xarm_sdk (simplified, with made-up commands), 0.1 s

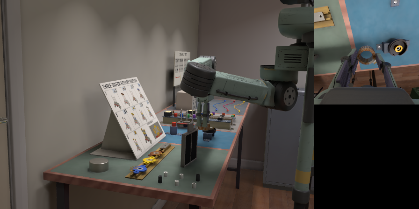R 519 -48 850, 0 0 -100, 4 -100 0, 49. Base. Camera 35 1279 1141, 47 -87 -16, -88 -48 2
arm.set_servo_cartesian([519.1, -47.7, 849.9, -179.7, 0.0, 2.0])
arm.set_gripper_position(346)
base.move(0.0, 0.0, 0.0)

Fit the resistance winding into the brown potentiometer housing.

arm.set_servo_cartesian([524.9, -94.2, 850.9, -180.2, 0.2, -13.3])
arm.set_gripper_position(286)
base.move(-0.2, 0.0, 0.0)
